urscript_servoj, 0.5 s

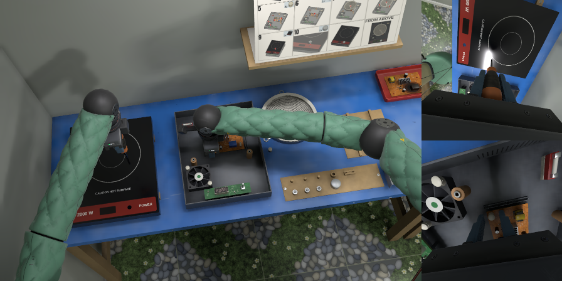R joints 62 5 -80 76 -119 89 -15, 782 198 32, 0 0 -100, 99 -12 0, 32. L joints 60 62 -56 100 77 -99 116, 771 468 247, 0 0 -100, 99 -12 0, 29. Torso joints 768. Base. Camera 105 317 1415, 46 -8 -89, -26 -96 -5
servoj([1.0815, 0.0926, -1.3894, 1.3183, -2.0855, 1.5577, -0.2688]) # right
rq_move(181) # right
servoj([1.0519, 1.0769, -0.9839, 1.7473, 1.3474, -1.7248, 2.0275]) # left
rq_move(188) # left
set_torso([0.768])
set_base([0.000, 0.000, 0.0000])

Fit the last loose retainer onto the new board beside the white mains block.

servoj([1.1072, 0.1241, -1.3746, 1.3816, -2.0588, 1.5983, -0.2478]) # right
rq_move(255) # left
set_base([0.000, 0.000, 0.0003])
